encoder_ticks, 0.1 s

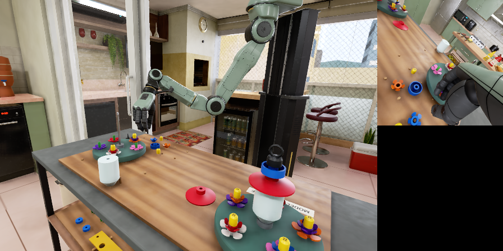R joints 19 23 97 36 -103 -58, 622 -57 97, 1 0 -100, 61 79 1, 20, tips 19 36 148, 31 76 150, 8 76 150, -13 48 78. Torso joints 715. Base. Camera 725 826 345, -33 -91 -26, -94 33 3
2265,2307,3150,2459,881,1388,20,19,36,148,31,76,150,8,76,150,-13,48,78,715,0,0,2048

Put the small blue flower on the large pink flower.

2298,2288,3138,2481,849,1301,38,19,27,148,31,86,150,8,86,150,-13,49,79,715,0,0,2048
